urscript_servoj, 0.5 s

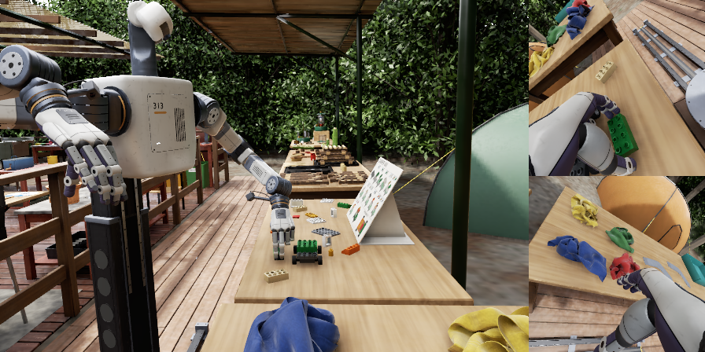R joints 83 115 -72 131 -92 61 -160, 359 -450 356, 0 0 -100, 100 0 0, 96, tips 15 -12 123, 21 106 124, 4 106 125, -13 107 122, -28 104 102. L joints -23 62 -16 118 70 -40 -40, 317 268 21, 0 -1 -100, -51 86 0, 75, tips 15 -2 124, 24 -92 125, 6 -92 125, -10 -40 66, -22 -39 59. Torso joints 731. Base. Camera 905 -874 468, -48 87 -15, 88 48 -4
servoj([1.4430, 2.0069, -1.2640, 2.2919, -1.6101, 1.0633, -2.7959]) # right
rq_move(0) # right
set_thumb([0.015, -0.012, 0.123]) # right
set_index([0.021, 0.106, 0.124]) # right
set_middle([0.004, 0.106, 0.125]) # right
set_ring([-0.013, 0.107, 0.122]) # right
set_little([-0.028, 0.104, 0.102]) # right
servoj([-0.4046, 1.0749, -0.2706, 2.0622, 1.2217, -0.6963, -0.7026]) # left
rq_move(57) # left
set_thumb([0.015, -0.002, 0.124]) # left
set_index([0.024, -0.092, 0.125]) # left
set_middle([0.006, -0.092, 0.125]) # left
set_ring([-0.010, -0.040, 0.066]) # left
set_little([-0.022, -0.039, 0.059]) # left
set_torso([0.731])
set_base([0.000, 0.000, 0.0000])

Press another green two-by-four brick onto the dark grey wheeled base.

rq_move(101) # left
set_thumb([0.015, -0.010, 0.124]) # left
set_index([0.024, -0.084, 0.125]) # left
set_middle([0.006, -0.082, 0.125]) # left
set_ring([-0.010, -0.041, 0.066]) # left
